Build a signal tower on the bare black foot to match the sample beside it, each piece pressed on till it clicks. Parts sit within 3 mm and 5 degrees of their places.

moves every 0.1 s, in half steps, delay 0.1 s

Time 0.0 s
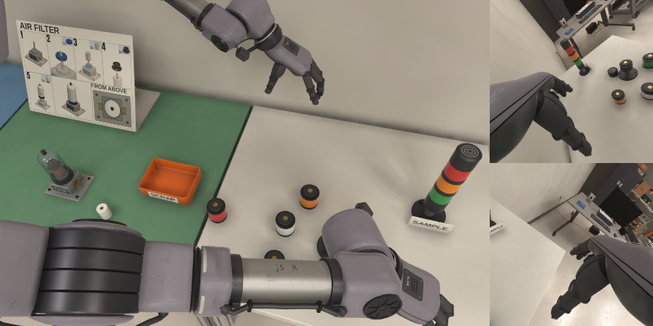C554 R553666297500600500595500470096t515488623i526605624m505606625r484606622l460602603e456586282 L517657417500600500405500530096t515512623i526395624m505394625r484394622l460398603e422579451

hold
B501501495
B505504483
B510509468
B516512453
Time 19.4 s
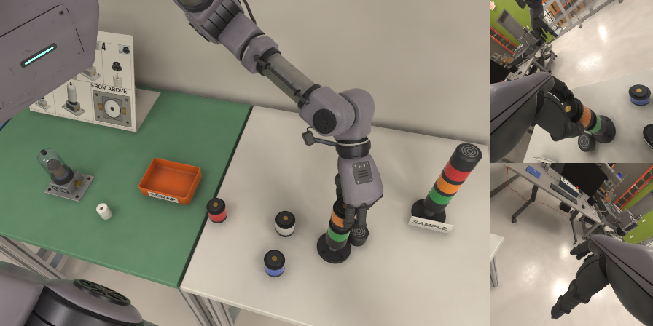C554 R551666242500600500576500435096t515488623i526605624m505606625r484606622l460602603e456586266 L540678347500600500483500599041t515483624i523426626m505428625r488457556l472460551e477603417

L500512500
L501510501
L500510500
L500510500
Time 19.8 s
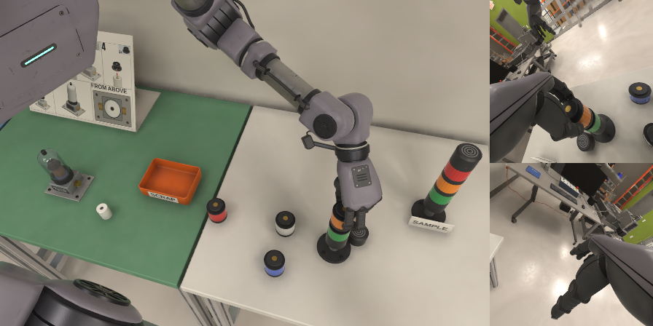C554 R551666242500600500576500435096t515488623i526605624m505606625r484606622l460602603e456586266 L540680347500600500483500599041t515483624i523426626m505428625r488457556l472460551e476605415

L500510500
L500512500
L500512500
L500512500
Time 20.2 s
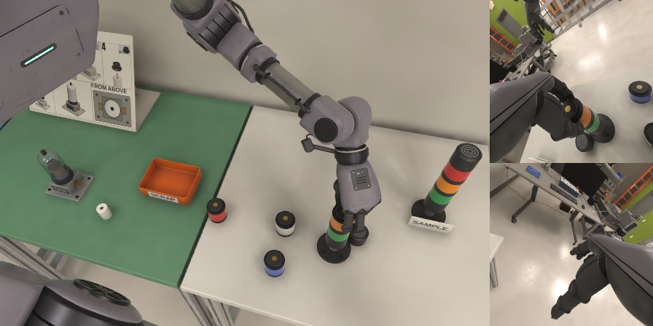C554 R551666242500600500576500435096t515488623i526605624m505606625r484606622l460602603e456586266 L540682347500600500483500599041t516483624i523427626m505428625r488457556l472460551e476605414

L500500500
hold
hold
hold
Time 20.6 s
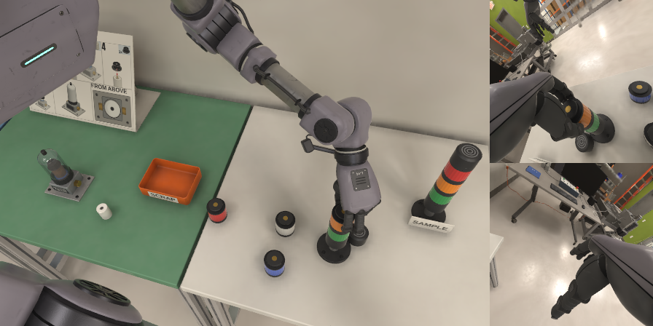C554 R551666242500600500576500435096t515488623i526605624m505606625r484606622l460602603e456586266 L540682347500600500483500599041t515483624i523427626m505428625r488457556l472460551e476605414

hold
Lt501473494
hold
L501500501
L501496501
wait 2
L501498501t501481497i499510498m500509498
L501500501t500494499i500503499m500503499
Lt500501500i500499500m500499500
L501502501
Lt500501500m500499500
Li500499500
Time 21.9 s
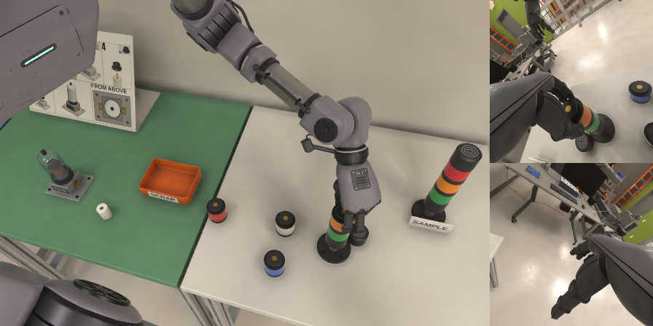C554 R551666242500600500576500435096t515488623i526605624m505606625r484606622l460602603e456586266 L540682347500600500483500599045t515485624i523424626m505426626r488457556l472460551e476605414

Lt500503500i500497500m500497500
Lt500506500i501493500m500492500r500501503l500501503
Lt500507500i501490500m500490500r500502506l500501504
Lt500508500i501490500m500489500r500502508l500501504
Lt500507500i501492500m500491500r500501506l500501504
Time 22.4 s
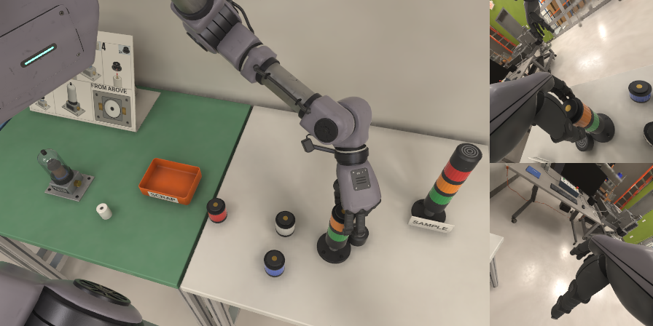C554 R551666242500600500576500435096t515488623i526605624m505606625r484606622l460602603e456586266 L540683347500600500483500599063t515493625i524414626m505416626r489459561l472461554e476605414

Lt500504500r500501504l500501504
L499494499l500501504
L497478500
L494462503r500500501l500501501
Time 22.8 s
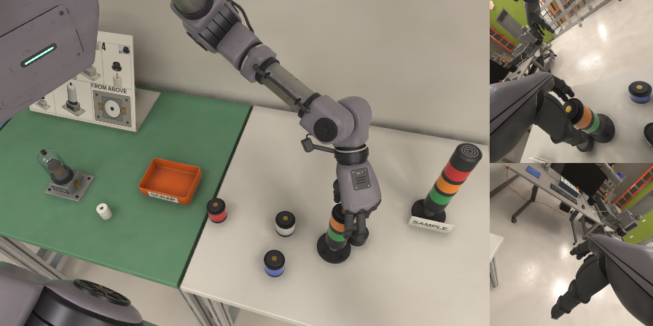C554 R551666242500600500576500435096t515488623i526605624m505606625r484606622l460602603e456586266 L540680347500600500483500599072t515497624i524410626m505410626r489460565l473462559e476604415

L483448508
L463446512
L437468523
L415496529
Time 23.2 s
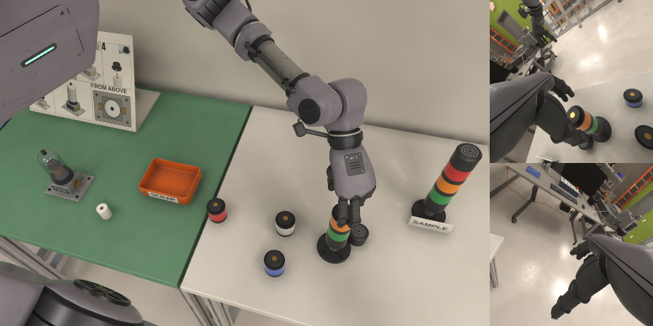C554 R551666242500600500576500435096t515488623i526605624m505606625r484606622l460602603e456586266 L532670350501600500483500599072t515497624i524410626m505410626r489460566l473463559e474596427

L409520531
L412532531
L414536530
L412538531
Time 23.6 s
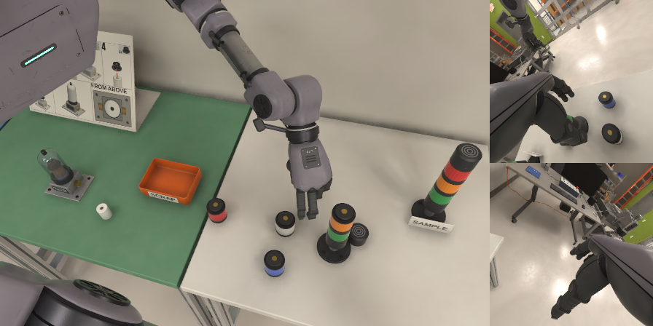C554 R551666242500600500576500435096t515488623i526605624m505606625r484606622l460602603e456586266 L512676357500600500483500599072t515497624i524410626m505410626r489460566l473463559e458592431

L415536531
L414536533
L412536531
L412536531
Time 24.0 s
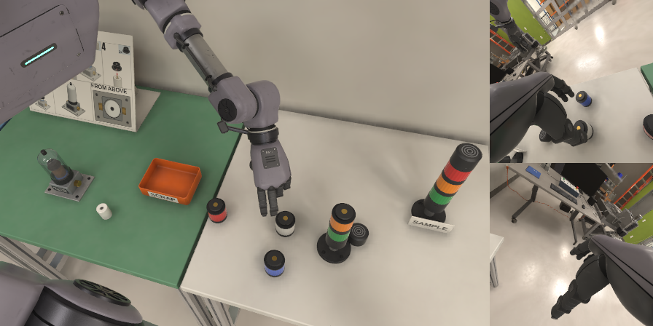C554 R551666242500600500576500435096t515488623i526605624m505606625r484606622l460602603e456586266 L492685364500600500483500599072t515497624i524410626m505410626r489460566l473463559e440589431

L415534529
L414536530
L416540530
L427546526
